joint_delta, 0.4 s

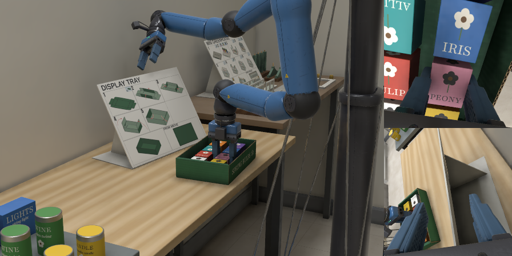R joints 5 49 47 53 -107 122, 663 -96 301, -15 78 -61, 86 -21 -47, 59. L joints -29 -21 112 0 -92 120, 278 108 43, 0 0 -100, -100 -2 0, 45. Torso joints 782. Base. Camera -356 1760 653, 40 -88 -27, -91 -41 0

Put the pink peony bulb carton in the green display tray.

L500500502500499500513 B500500500
